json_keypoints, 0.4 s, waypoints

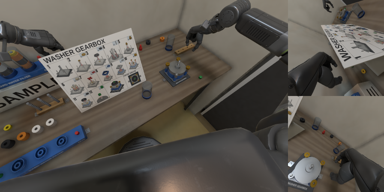R 540 -380 184, 0 0 -100, 97 26 0, 21, tips 14 22 124, 15 72 126, 6 44 74, -10 40 66, -22 39 60. L 580 305 211, 35 10 -93, -27 96 0, 21, tips 15 -22 124, 15 -72 125, 6 -44 74, -10 -40 66, -21 -39 59. Base. Head -12 59. Camera 71 -14 567, 48 -11 -87, -21 -98 1
{"right": {"points": [539.5, -379.3, 303.9, 520.0, -384.9, 183.9, 559.7, -374.4, 184.0], "thumb": [14.5, 21.9, 124.2], "index": [15.3, 72.3, 125.8], "middle": [5.9, 43.5, 73.8], "ring": [-9.6, 40.2, 65.9], "little": [-21.5, 39.3, 59.5]}, "left": {"points": [537.5, 293.0, 322.5, 574.4, 324.3, 210.8, 585.3, 284.8, 210.8], "thumb": [14.8, -21.8, 124.4], "index": [15.1, -71.8, 125.3], "middle": [6.4, -43.6, 74.1], "ring": [-10.0, -40.1, 66.1], "little": [-21.0, -38.9, 59.4]}, "base": [0.0, 0.0, 0.000], "head": [-0.208, 1.027]}

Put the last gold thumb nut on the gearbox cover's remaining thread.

{"right": {"points": [539.4, -379.8, 303.7, 520.0, -385.3, 183.6, 559.4, -374.8, 183.7], "thumb": [14.6, 21.7, 124.3], "index": [15.1, 71.8, 125.8], "middle": [5.8, 43.7, 74.1], "ring": [-9.7, 40.4, 65.4], "little": [-21.6, 39.4, 58.8]}, "left": {"points": [535.6, 294.4, 162.7, 573.5, 325.5, 51.2, 583.8, 285.8, 51.2], "thumb": [15.5, -21.3, 124.1], "index": [15.1, -71.4, 124.7], "middle": [6.3, -43.6, 73.5], "ring": [-10.0, -40.1, 66.2], "little": [-20.8, -38.8, 59.3]}}
